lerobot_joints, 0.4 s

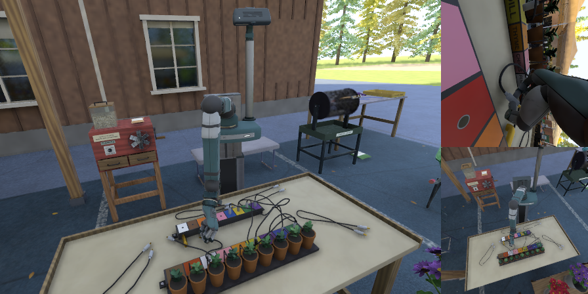R joints 18 70 101 -43 -52, 611 -201 21, 23 -58 -78, 93 36 1, 2, tips 18 34 106, 18 57 108, 6 45 62. Torso joints 792. Base. Camera 1317 -181 712, -93 10 -37, 13 99 -5
{"j1.pos": 18.4, "j2.pos": 70.0, "j3.pos": 101.2, "j4.pos": -42.9, "j5.pos": -52.3, "grip.pos": 2, "thumb_x.pos": 17.8, "thumb_y.pos": 34.3, "thumb_z.pos": 106.1, "index_x.pos": 18.5, "index_y.pos": 57.2, "index_z.pos": 107.6, "middle_x.pos": 6.4, "middle_y.pos": 45.4, "middle_z.pos": 62.4, "t1.pos": 792.3, "forward.pos": 0.0, "left.pos": 0.0, "turn_left.pos": 0.0}

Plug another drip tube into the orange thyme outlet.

{"j1.pos": 19.0, "j2.pos": 73.3, "j3.pos": 97.8, "j4.pos": -42.8, "j5.pos": -52.2, "grip.pos": 0, "thumb_x.pos": 18.9, "thumb_y.pos": 43.7, "thumb_z.pos": 101.7, "index_x.pos": 20.5, "index_y.pos": 47.3, "index_z.pos": 101.2, "middle_x.pos": 6.4, "middle_y.pos": 45.4, "middle_z.pos": 62.5, "t1.pos": 792.3, "forward.pos": 0.0, "left.pos": 0.0, "turn_left.pos": 0.0}
